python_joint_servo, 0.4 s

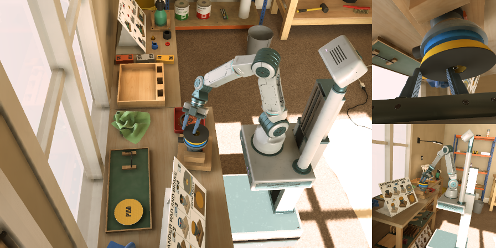R joints -15 12 -42 131 61 57 51, 454 -16 183, 31 55 -78, -87 49 -1, 44. Torso joints 480. Base. Camera 578 1077 1530, -6 -64 -77, -100 7 2
arm.servo_j([-0.267, 0.208, -0.730, 2.281, 1.060, 0.992, 0.885])
arm.gripper.move(0.044)
torso.move(0.480)
base.move(0.000, 0.000, 0.000)

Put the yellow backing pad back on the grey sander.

arm.servo_j([-0.264, 0.214, -0.729, 2.282, 1.066, 0.993, 0.877])
arm.gripper.move(0.034)
